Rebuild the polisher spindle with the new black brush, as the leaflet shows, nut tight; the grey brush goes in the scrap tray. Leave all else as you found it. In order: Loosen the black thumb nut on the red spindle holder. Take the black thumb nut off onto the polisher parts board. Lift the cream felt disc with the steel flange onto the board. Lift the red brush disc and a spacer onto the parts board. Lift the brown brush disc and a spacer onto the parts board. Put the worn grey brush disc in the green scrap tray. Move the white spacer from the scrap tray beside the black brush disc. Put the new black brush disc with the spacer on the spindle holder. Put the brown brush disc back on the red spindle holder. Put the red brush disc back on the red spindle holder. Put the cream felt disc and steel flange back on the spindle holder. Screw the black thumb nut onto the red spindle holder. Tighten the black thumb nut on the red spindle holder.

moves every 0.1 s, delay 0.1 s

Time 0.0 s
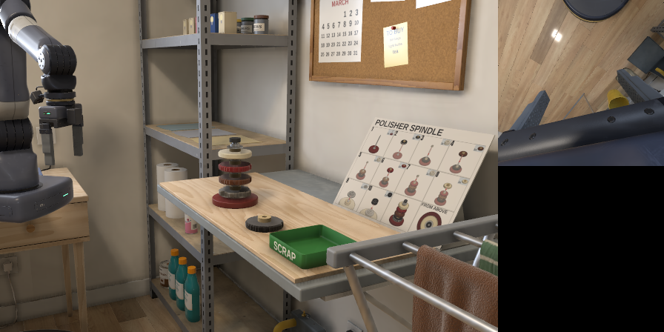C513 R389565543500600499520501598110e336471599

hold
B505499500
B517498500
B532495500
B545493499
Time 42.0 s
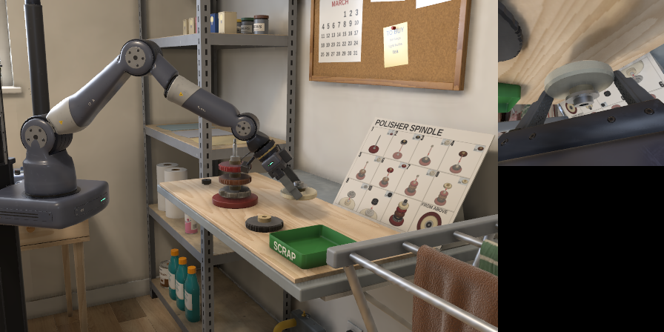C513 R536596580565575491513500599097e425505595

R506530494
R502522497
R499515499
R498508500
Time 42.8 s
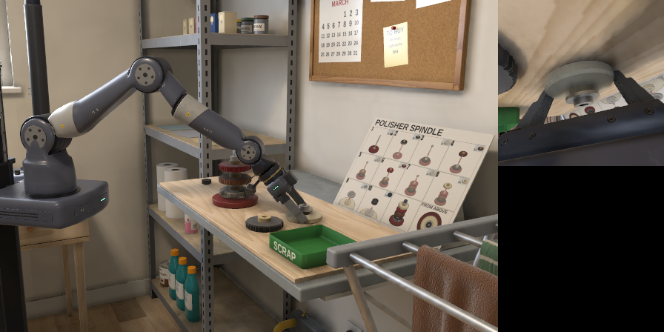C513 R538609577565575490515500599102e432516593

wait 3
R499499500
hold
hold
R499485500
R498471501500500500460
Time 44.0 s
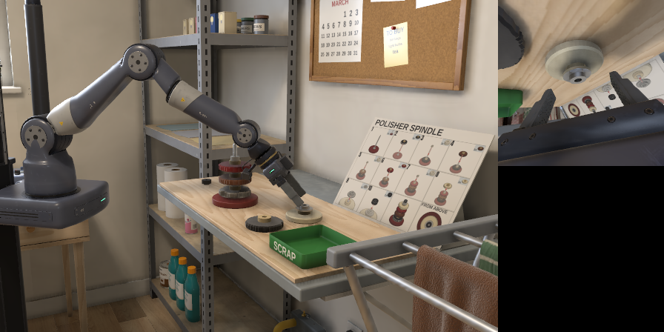C513 R533595579566575490514500599079e423502595

R452476519500498500500
R452477519500498501500
R452477519500498501500
R452478519500497500500
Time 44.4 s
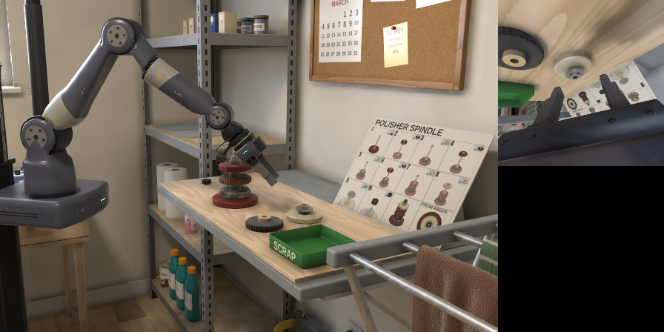C513 R513585587566575492511500599060e407486599

R451477519500497500500
R452477519500497500500
R453477521500497501500
R456478524501496501500
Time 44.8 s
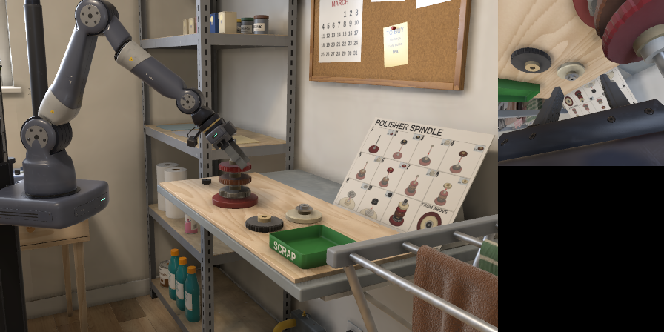C513 R492575595566575495507500600060e387474603

R467482534501493500500
R479487542500490500500
R492493539500491501500
R501498530500493501500
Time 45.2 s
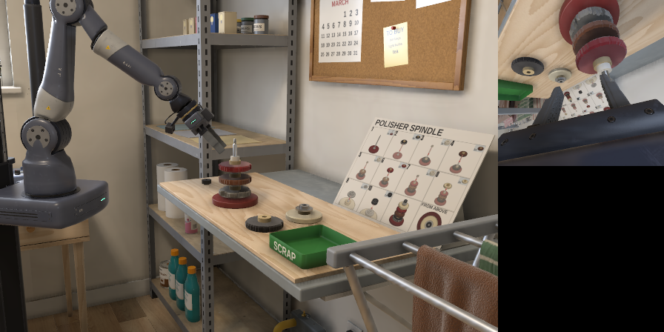C513 R479568610566575502496500600060e375470606

R504500516
hold
hold
hold
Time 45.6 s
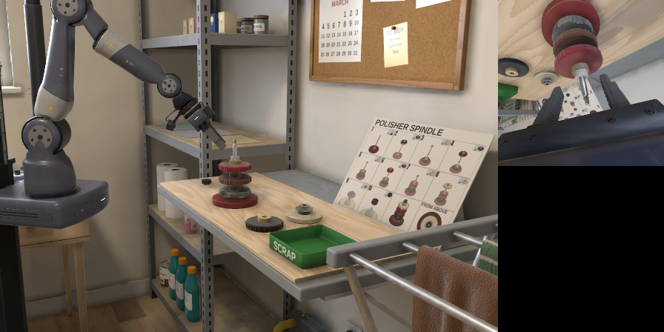C513 R480568616565575505492500600060e376471607

hold
R507508500
R515517501
R519522502
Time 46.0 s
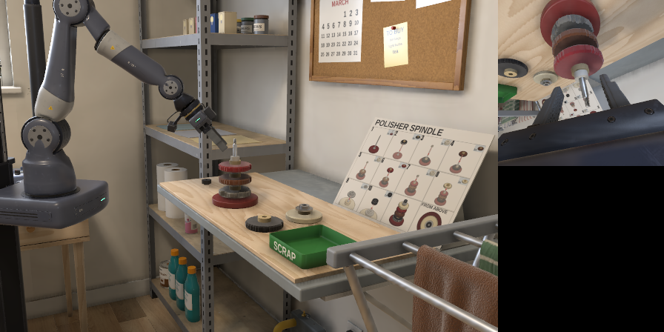C513 R483572616565575505492500600060e381472608

R518521501
R514516500
R508510500
R503504500
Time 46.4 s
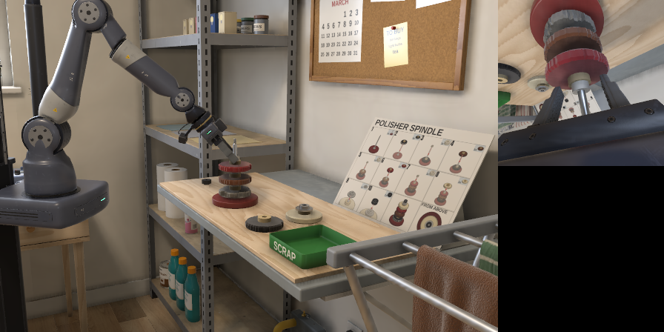C513 R489579617565576505492500600060e391476608

hold
hold
R499500499500500499465
hold
hold
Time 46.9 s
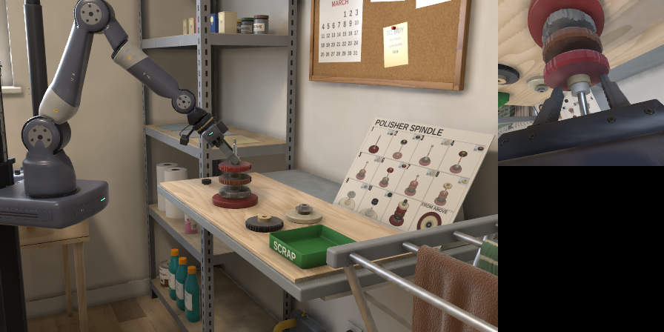C513 R490580617566575505492500600054e391476608

hold
hold
hold
hold
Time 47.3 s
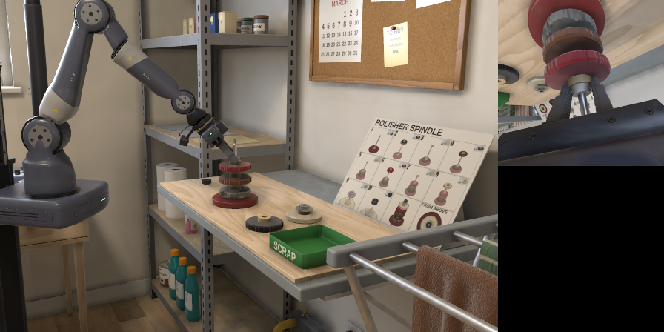C513 R490580617566575505492500600032e391476608

R499499500500500500492
hold
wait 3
R499489500
R499478500
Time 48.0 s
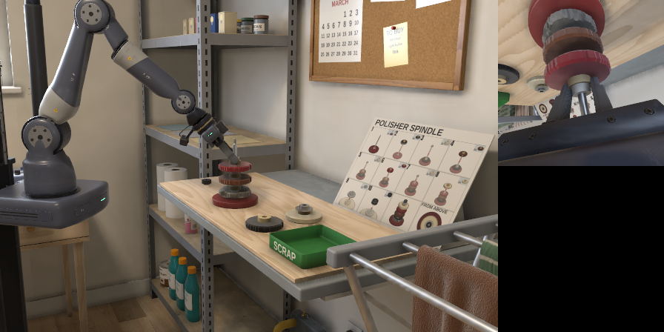C513 R490579617566575505492500600031e390476608

R499467500
R500462500
R500460500
R499462500
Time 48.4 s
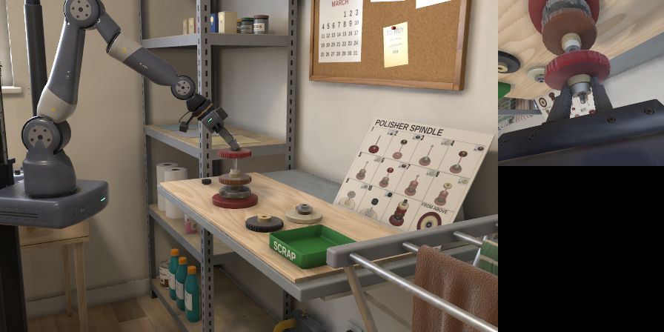C513 R490565617566575505492500600031e381472608

R499469500
R500478500
R500489499
hold
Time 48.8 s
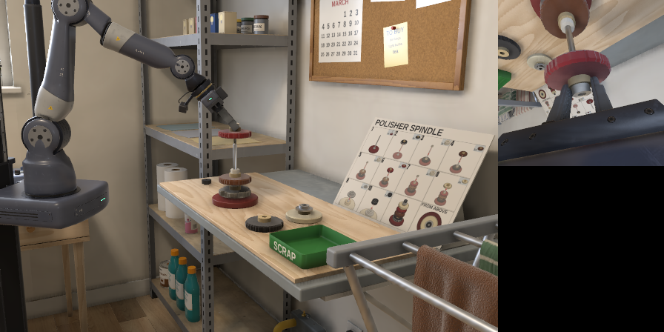C513 R490553617566575505492500600031e376471607

hold
hold
hold
R500494511500497500500
R501490524500494500500
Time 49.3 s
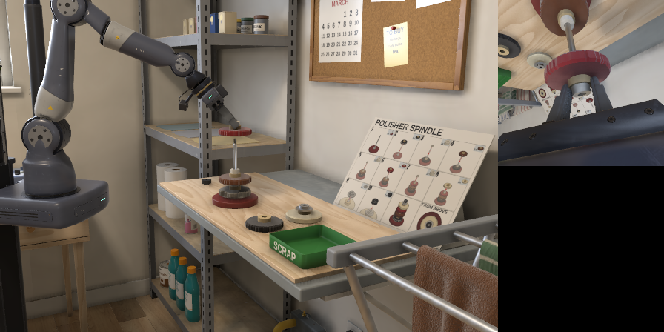C513 R490552619566575506490500600031e376471607

R502496536500493500500
R503506541501492500500
R502520538501492500500
R501531532500493500500
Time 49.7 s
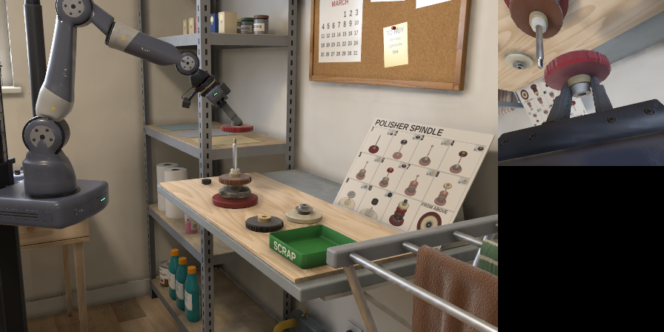C513 R491553633565575513481500598031e378471610

R501538527500494500500
R501540526500495500500
R501539524501495500500
R500538523501495500500
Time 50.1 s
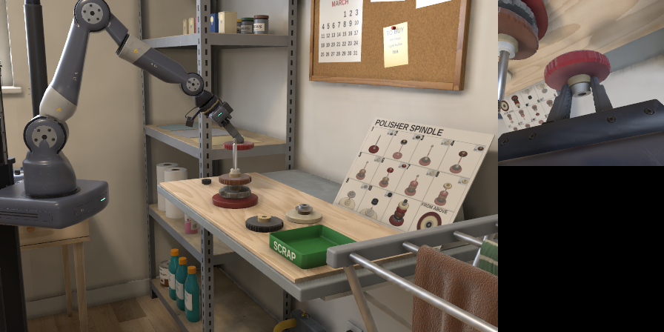C513 R491572647563575519471500596031e390477616

R501539523500495500500
R501539524500496500500
R500539523500496499500
R500537519500496499500
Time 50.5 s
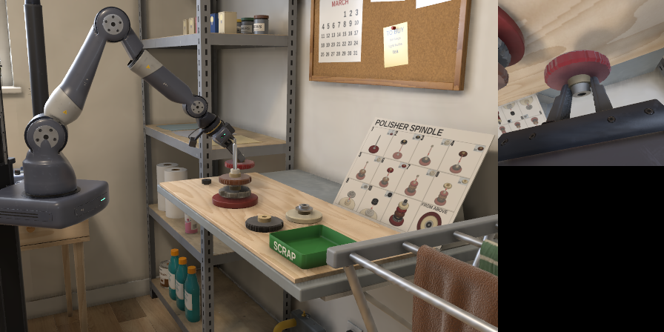C513 R492590657562575523465500594031e402484623

R499534512
R499530506
R499522503
R499514501500500500500
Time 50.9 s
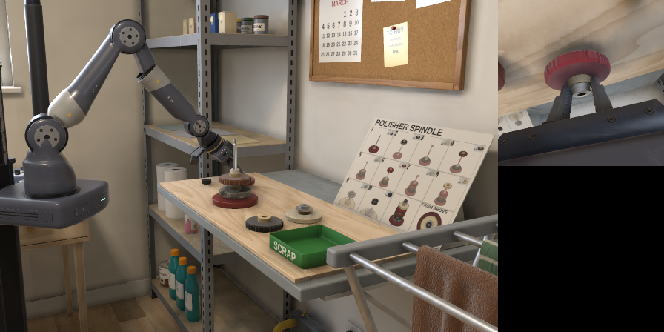C513 R492603661561575525463500593031e409491628

R499507500
R498503499
R499501499
R499500499500500500513
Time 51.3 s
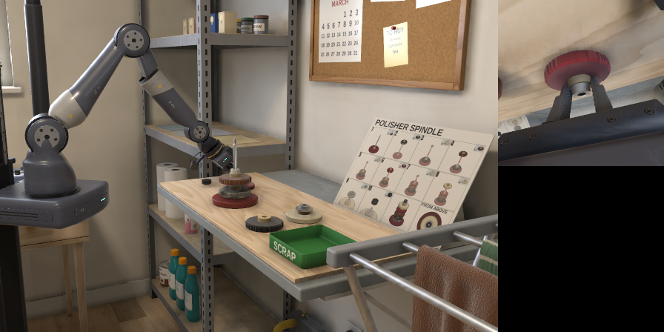C513 R492606661561575525463500593031e411493628

hold
hold
hold
hold
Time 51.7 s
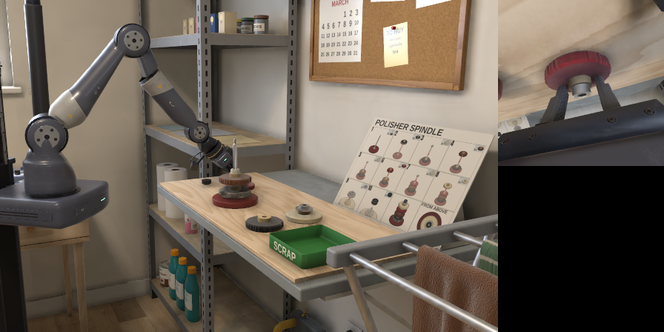C513 R492606661561575525463500593044e411493628

hold
hold
hold
R499498499
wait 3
R499485499
R497471496500500500515
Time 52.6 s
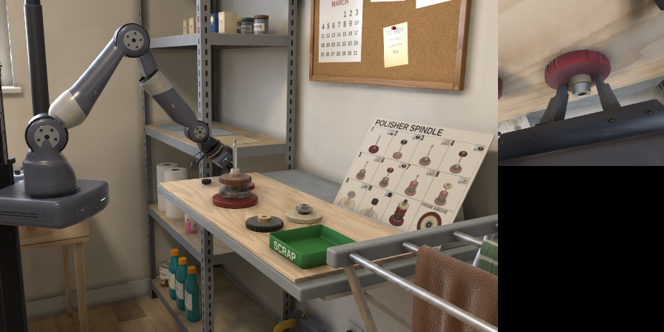C513 R492603661561575525463500593044e410491628

R490466486500502500500
R483470474500504500500
R478472463500505500500
R475474457500507500500
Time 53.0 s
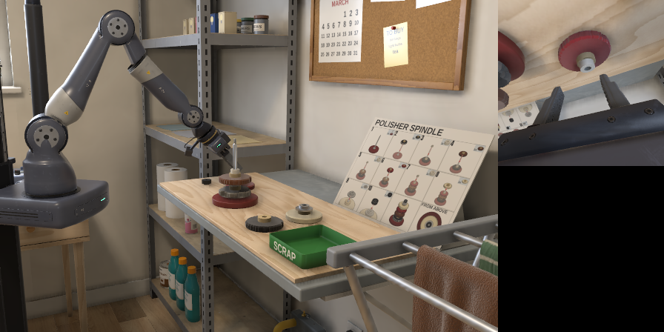C513 R486590651562575521467500595059e398481621

R478476452500508500500
R484479449500510500500
R491482446500511500500
R497485447500511500500
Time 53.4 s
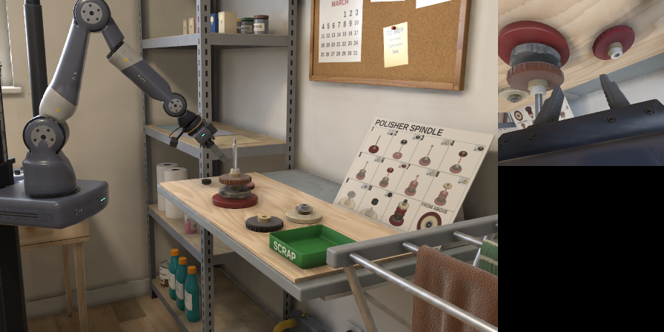C513 R479582633565575514479500598059e388475614

R500489455500510500500
R501493468500507500500
R501496482
hold
